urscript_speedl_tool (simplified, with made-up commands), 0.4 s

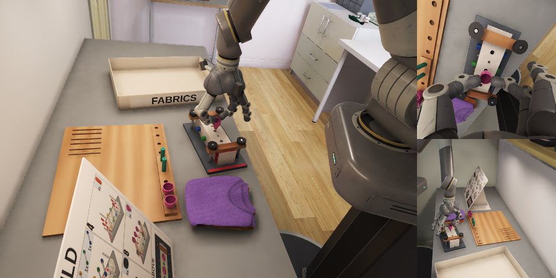R 94 487 703, 1 100 1, 80 -2 60, 18, tips 0 -23 158, 30 95 177, 0 18 160, -30 98 175. Camera 588, 9 62 78, 99 -14 0

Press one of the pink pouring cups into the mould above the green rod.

speedl(in_tool([0.001, 0.000, 0.028, -0.01, -0.02, 0.00]), a=5)
rq_move(251)
set_thumb([0.000, 0.000, 0.000])
set_index([0.000, 0.000, 0.000])
set_middle([0.000, 0.000, 0.000])
set_ring([0.000, 0.000, 0.000])
